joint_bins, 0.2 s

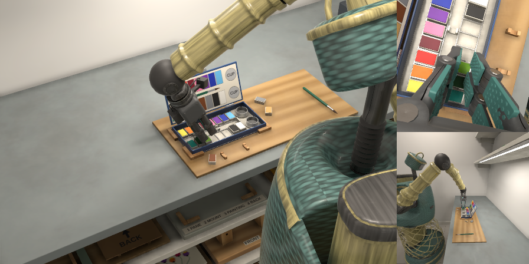R joints 136 -10 57 106 -54 -74 -18, 541 171 817, 13 -42 -90, -96 -28 -1, 16. Torso joints 419. Camera -638 466 1827, 75 -18 -64, -23 -97 -1

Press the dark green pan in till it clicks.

128 128 128 128 128 128 128 2 128
